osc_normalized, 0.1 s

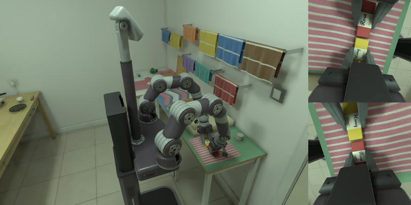R 431 -51 19, 1 34 -94, 100 0 0, 35. L 431 42 22, -1 -35 -94, -100 1 1, 35. Base. Camera -153 -785 927, 23 83 -50, 95 -29 -6

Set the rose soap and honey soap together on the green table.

[0.001, 0.001, -0.003, 0.000, 0.000, 0.000, 0.35, -0.002, 0.000, -0.005, 0.000, 0.000, 0.000, 0.35, 0.000, 0.000, 0.000]
